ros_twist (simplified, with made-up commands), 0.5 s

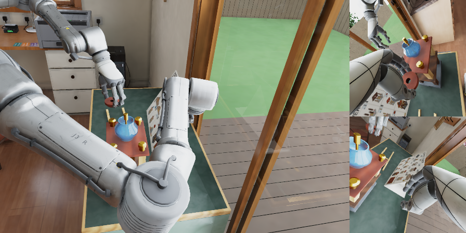R 536 -402 323, 1 1 -100, 71 71 1, 24, tips 15 31 134, 26 71 136, 6 71 135, -11 44 71. L 493 -99 325, 1 0 -100, 6 100 0, 48, tips 13 -18 134, 26 -81 136, 7 -83 135, -11 -46 60. Base. Camera -70 -775 866, 68 46 -57, 60 -79 9

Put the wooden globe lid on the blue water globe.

right_twist: {linear: {x: 0.000, y: 0.000, z: 0.000}, angular: {x: 0.00, y: 0.00, z: 0.00}}
right_gripper: {position: 0.024}
right_thumb: {thumb_x: 0.000, thumb_y: 0.000, thumb_z: 0.000}
right_index: {index_x: 0.000, index_y: 0.000, index_z: 0.000}
right_middle: {middle_x: 0.000, middle_y: 0.000, middle_z: 0.000}
right_ring: {ring_x: 0.000, ring_y: 0.000, ring_z: 0.000}
left_twist: {linear: {x: -0.083, y: -0.212, z: 0.123}, angular: {x: 0.00, y: 0.00, z: -0.20}}
left_gripper: {position: 0.033}
left_thumb: {thumb_x: 0.000, thumb_y: 0.000, thumb_z: 0.000}
left_index: {index_x: 0.000, index_y: 0.000, index_z: 0.000}
left_middle: {middle_x: 0.000, middle_y: 0.000, middle_z: 0.000}
left_ring: {ring_x: 0.000, ring_y: 0.000, ring_z: 0.000}
cmd_vel: {linear: {x: 0.000, y: 0.000}, angular: {z: 0.000}}
